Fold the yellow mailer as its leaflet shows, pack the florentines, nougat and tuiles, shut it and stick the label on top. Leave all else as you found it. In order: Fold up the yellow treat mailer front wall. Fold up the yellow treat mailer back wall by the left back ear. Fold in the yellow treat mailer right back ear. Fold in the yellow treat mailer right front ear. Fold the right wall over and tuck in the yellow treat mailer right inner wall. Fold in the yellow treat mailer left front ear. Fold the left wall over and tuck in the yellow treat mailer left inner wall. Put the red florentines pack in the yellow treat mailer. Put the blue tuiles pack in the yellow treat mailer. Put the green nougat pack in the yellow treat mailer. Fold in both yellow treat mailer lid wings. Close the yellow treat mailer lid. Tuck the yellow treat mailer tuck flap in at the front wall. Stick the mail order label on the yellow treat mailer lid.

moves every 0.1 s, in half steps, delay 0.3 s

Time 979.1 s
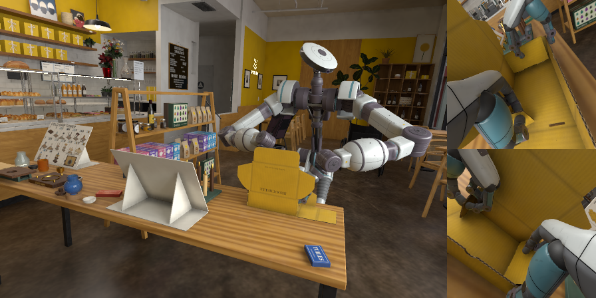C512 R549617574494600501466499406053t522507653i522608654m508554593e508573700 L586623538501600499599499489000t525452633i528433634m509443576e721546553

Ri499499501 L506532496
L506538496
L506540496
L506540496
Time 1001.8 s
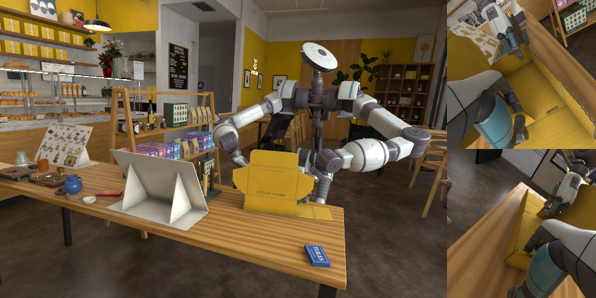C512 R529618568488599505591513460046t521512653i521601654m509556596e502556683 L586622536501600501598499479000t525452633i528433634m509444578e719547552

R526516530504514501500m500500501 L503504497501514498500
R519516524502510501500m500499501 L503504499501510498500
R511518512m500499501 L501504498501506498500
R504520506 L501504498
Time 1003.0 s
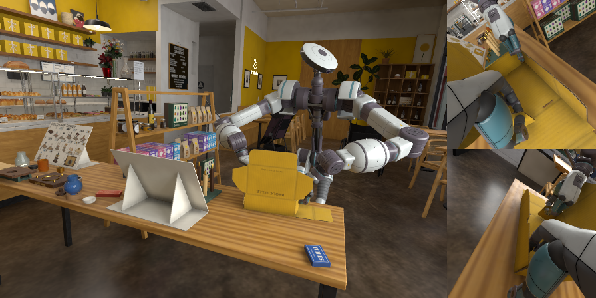C512 R538620577488599506582514445047t521512653i521604654m508554589e500557694 L588622536501600501593499462000t525452633i528433635m509444578e716547552

Rm500501509
Rm500501510
hold
R496508501m499502511
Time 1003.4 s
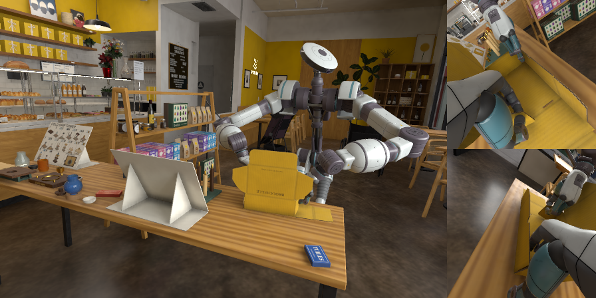C512 R538621577488599506583514445047t521512653i521604654m509554588e500557694 L588622536501600501593499462000t525452633i528433635m509444578e716547552

R497484497m499502512
R493472489m499502511
R491466484
R476472471503492499500m500500496
R459484458503482499500m500499493e508482448
R455502453500482500500m500499493
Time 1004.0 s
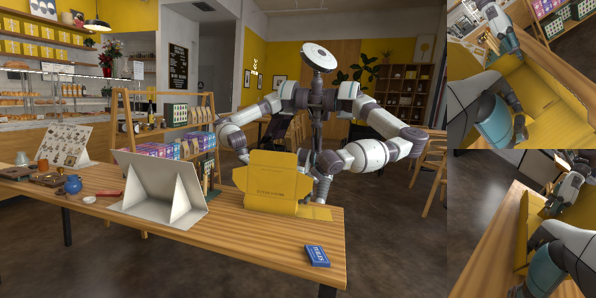C512 R537617577488599508582514445047t521512653i521604654m508555599e499556693 L587622536501600501593499462000t525452633i528433634m509444578e717547552

R461512459
R476524479
R484524492
R491530501
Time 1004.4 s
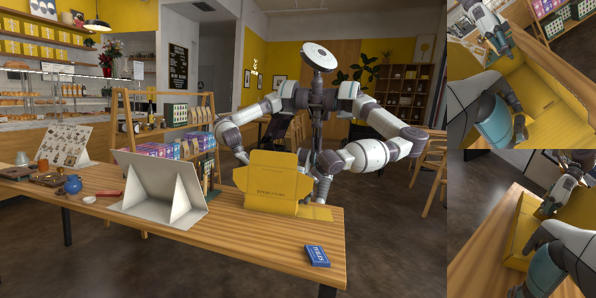C512 R530613569488599507587514453047t521512653i521604654m508555594e500553684 L588622536501600501593499462000t525452633i528433634m509444578e716547552

R497532503i500498500
R499532502
R497540501i500497501
R497542503
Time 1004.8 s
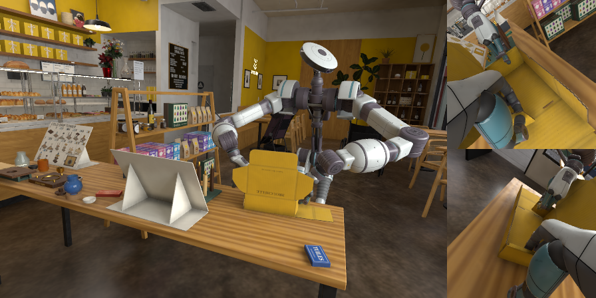C512 R526618566488599507588514454048t521512653i521607654m508554593e502555681 L587622536501600501593499462000t525452633i528433634m509444578e716547552

Ri500498500m500501502
Rm500501503
Rm500502504
hold
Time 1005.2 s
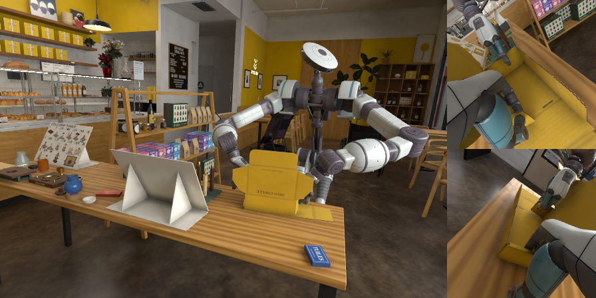C512 R527619566489599504588511453046t521512653i521604655m508553591e503556682 L588622536501600501593499462000t525452633i528433635m509444578e716547552

hold
R497544503m500502504
R497546503m500502504
Rm500502505
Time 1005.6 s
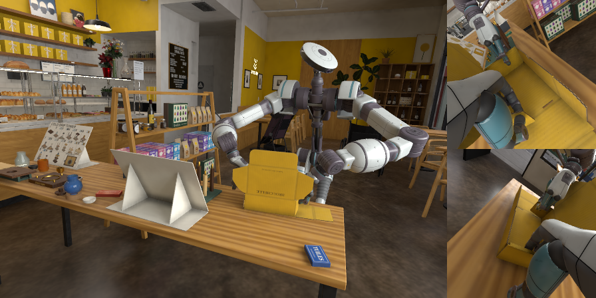C512 R527619566490599502588510453046t521512653i521604655m508554591e502557683 L588622536501600501593499462000t525452633i528433635m509444578e716547552

hold
Rm500503505
hold
Rm500503505
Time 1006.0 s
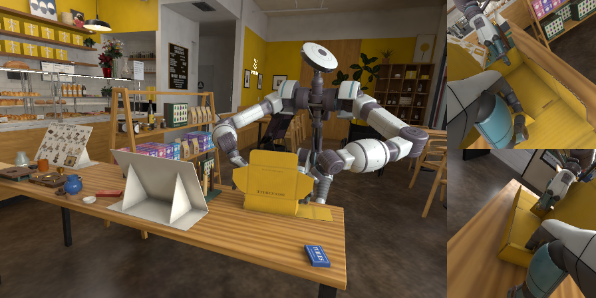C512 R527619566490600502588509453046t522512653i521604655m508554592e502557683 L588622536501600501593499462000t525452633i528433635m509444578e716547552

hold
Ri500499500m500503505 L495504496t502488493i502511493
R497548503 L484500497494496500500t501495497i501505497
R497548503514502507500 L470496500486492504500t500501500i501500500
Ri500499500 L460494501481488506500i500499500
L458494500480488508500
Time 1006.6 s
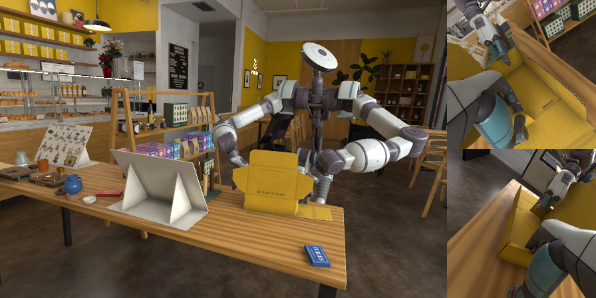C512 R527619566491600501588509453047t522512653i521604655m509554592e502557684 L588622536501600501593499463000t525452633i528433635m509444578e716547552

L460496499483492507500
L466500499488496504500t500500499i500500499
R497548501 L468504500492498504500t500503499i500497499
Rm499503505 L468504500492498504500t499499498i500498499m500501504e482498496
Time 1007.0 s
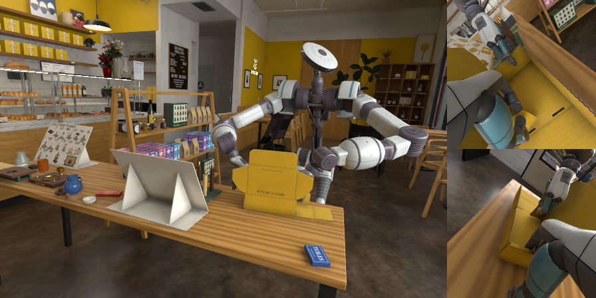C512 R527619566491600502588509453047t522512653i521604655m509554593e502557684 L581620537497599488595499470000t525454634i528431635m509445579e716546552

L470504500493500502500t499501498i499495500
Ri501499500 L470504500493500502500m500501507
Rm500503505 L461504497489500502500t499504499i499494500m500500507
L451502494484502503500t499508500i499494500m500500507
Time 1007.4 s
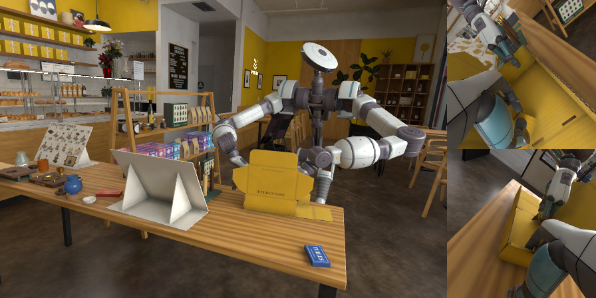C512 R527619566491600501588509453047t522512653i521604655m508554593e502557684 L575620537495598481596500472001t525458634i527428635m509445581e713547551

L450502485484504503500t500512500i499492500m500500505
Ri500498500 L459506477489502502500t500514499i499491500m500500504
L469508474490500503500t500515499i498490500
L478506473491498501500t499516502i498489503
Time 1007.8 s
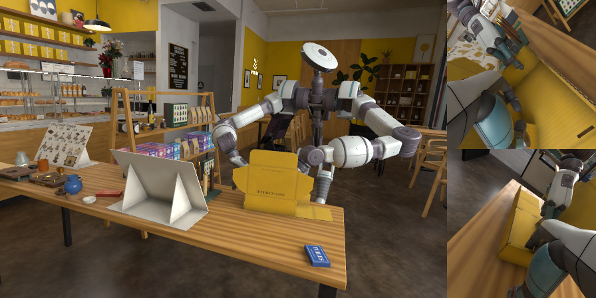C512 R527619566491600502588509453047t522512653i522605655m508554593e502557684 L567619537493596473596499471010t524464633i526421635m509446589e707547551

L492492487499492502500t498514504i498491505
Rm500503504 L507472505509482505500t498509505
Ri499498500 L519458513515474505500t497504504e536492500
L523456519517470506500t498503504i500500501e536492500
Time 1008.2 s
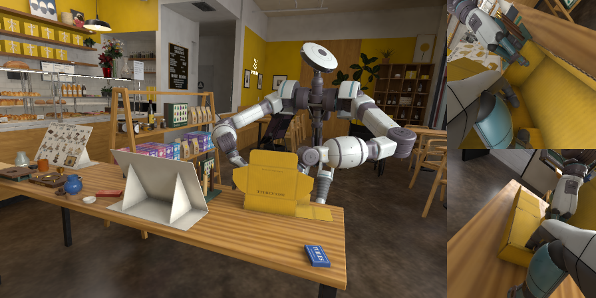C512 R527619566491600502588509453047t522512653i522605655m508554593e502557684 L562619533491594466596499472035t524483634i524408637m509446592e702548551

L532470524515468505500t498498502
Ri500497500 L545490530513466506500t501493500
R497550501 L557504532511466506500t502491499
L558504533510464508500t502493499
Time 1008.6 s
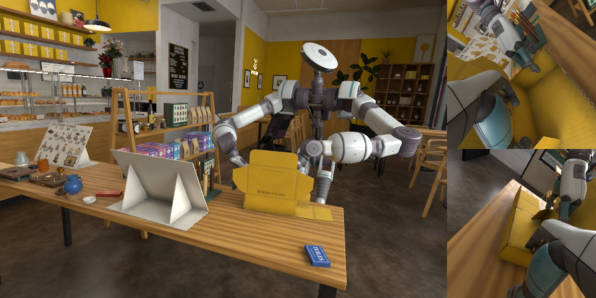C512 R527619566491600501588509453047t522512653i521605654m509555593e502557684 L566610537493596474599505490044t521490639i523404640m509446592e708547551

L558504535510464508500
Rm500502504 L557504532511464506500
L557504530511464506500
L557506532511464506500e554520527
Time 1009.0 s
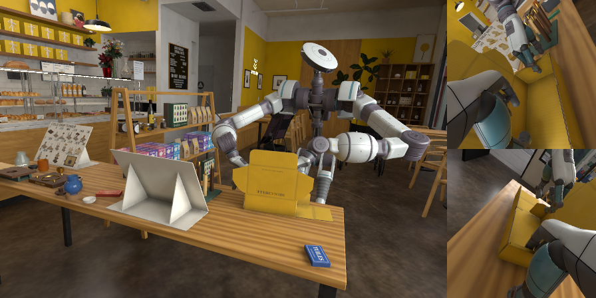C512 R527619566491600501588508453047t522512653i521604654m509555593e502557684 L578608545493598479598510515035t523480639i523405640m509446592e720552555

L558506535511464506500e552518528
L557506532509464505500e549516530
Ri501498500 L546516527509468505500e539520528
L532534517507476505500
